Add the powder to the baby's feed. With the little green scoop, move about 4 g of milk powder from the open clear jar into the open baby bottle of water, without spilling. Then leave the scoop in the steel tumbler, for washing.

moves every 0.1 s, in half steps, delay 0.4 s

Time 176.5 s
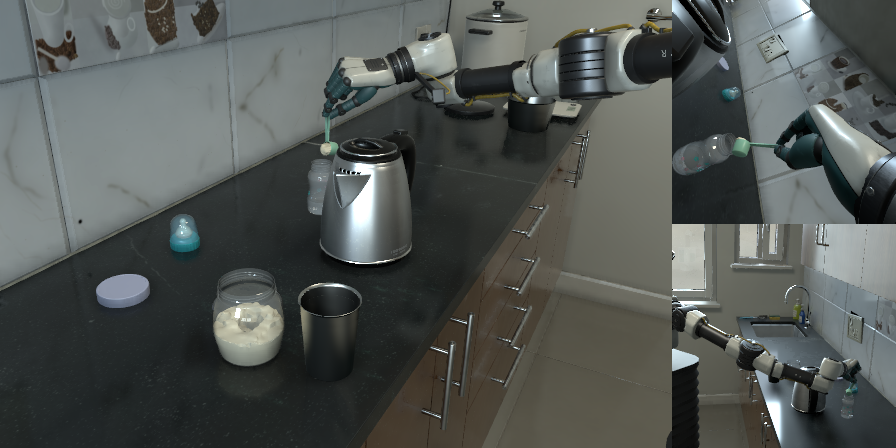C525 R498575537436574520430455445000t517541624i518553625m507545563r490543556l478541551e599543487

R493498475525488485500
R493498475525490485500
R494498473525490487500
R494498473525490487500
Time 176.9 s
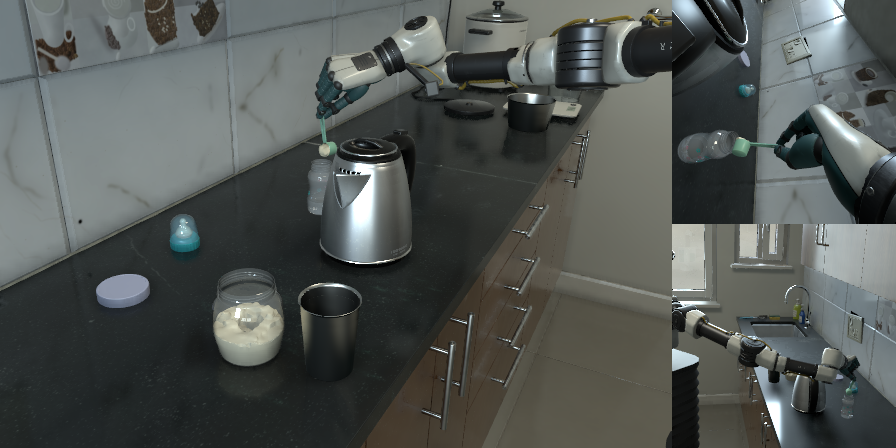C525 R496575534444577529430474433000t517541624i518553625m507545563r490543556l478541551e597540487

R495500474525488485500
R495500476525490485500
R495502476525490485500
R495504476525490485500
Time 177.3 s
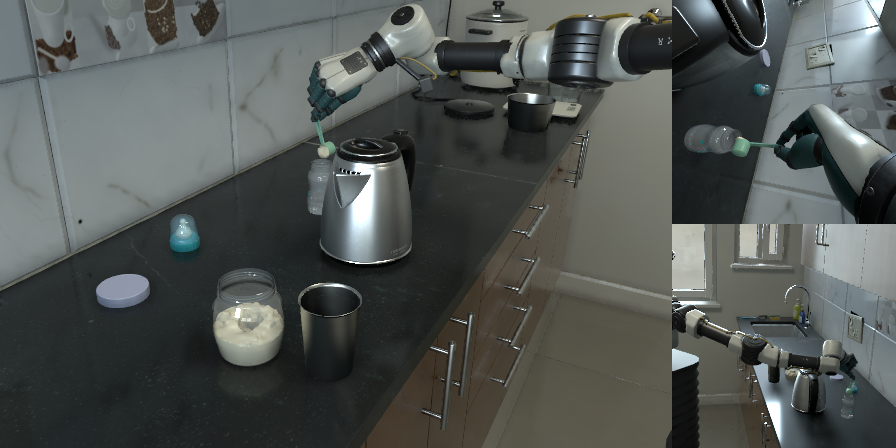C525 R493575530449577539434493426000t517541624i518553625m507545563r490543556l478541551e596538487

R495504474525492485500
R495506474527492484500
R496506478526494482500
R494506479524494483500
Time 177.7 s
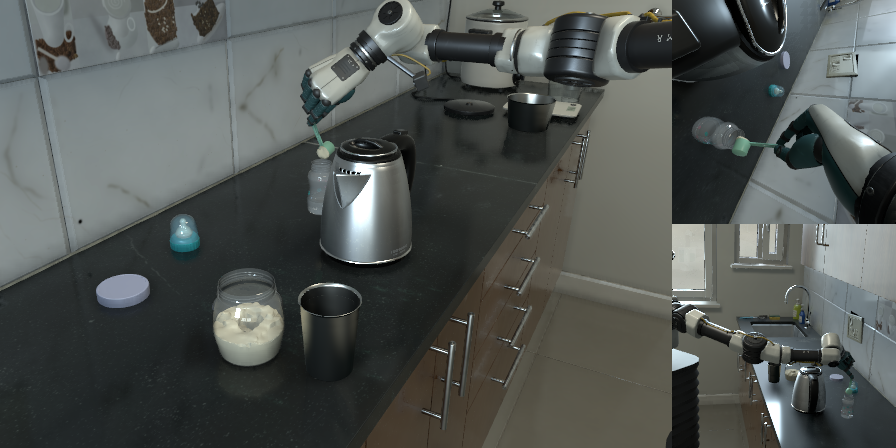C525 R492576527454574549440514421000t517541624i518553625m507545563r490543556l478541551e594538486

R494508479525496485500
R494510479527498484500
R495514481527500484500
R493514481527502484500
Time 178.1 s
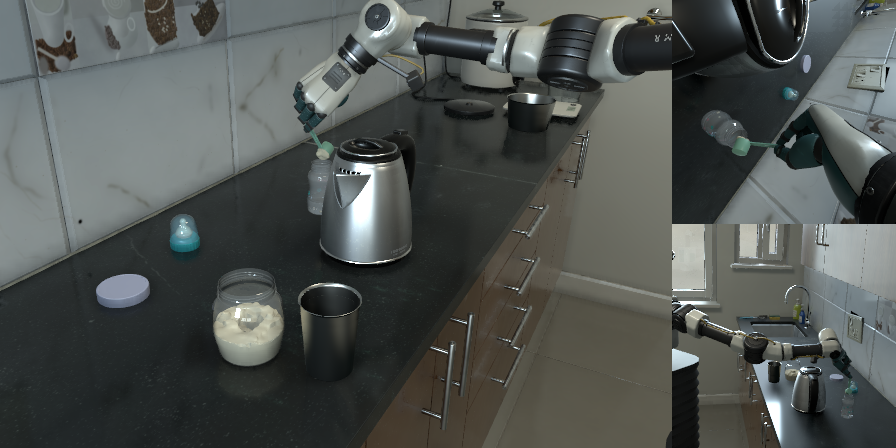C525 R490578523459570559447535423000t517541624i518553625m507545563r490543556l478541551e591539484

R493514483527504484500
R494514485525504487500
R495510489522504490500
R497504490515504494500
